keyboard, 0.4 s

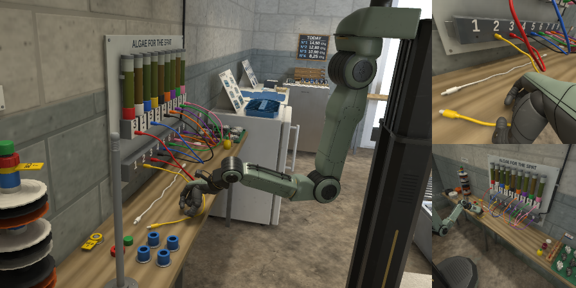R -82 627 1099, -41 88 -21, -37 5 93, 17, tips 22 31 130, 23 81 131, 8 53 87, -13 49 78. Camera 1400, 2 31 95, 100 -5 0

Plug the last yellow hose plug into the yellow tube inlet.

> a52 r9 s49 q15 j3 thumb 0 0 -1
